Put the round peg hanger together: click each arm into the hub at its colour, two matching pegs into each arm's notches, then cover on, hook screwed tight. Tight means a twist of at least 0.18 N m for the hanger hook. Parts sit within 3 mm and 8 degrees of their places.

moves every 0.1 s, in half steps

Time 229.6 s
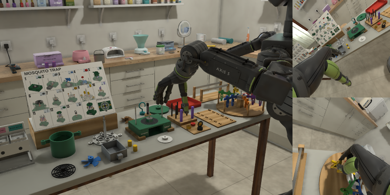C520 R645634679501600500600499498002t515535624i516557626m507545563r490544556l478542551e677555644 L521583465500600501556501417096t515512623i521394624m504394625r487393622l472396602e589555398

R500512500
R500510500
hold
hold
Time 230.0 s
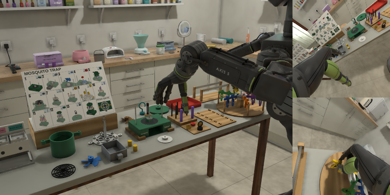C520 R645636679501600500600499498002t515535624i516557626m507545563r490544556l478542551e676556644 L520583465500600501556501417096t515512623i521394624m504394625r487393622l472396602e589555398

hold
Rt500505498i501494498
Rt501500500i500499500
Rt500498500i500502500
Rt500496500i499504500
Rt500494500i499508499m500500502r500499502l500499501
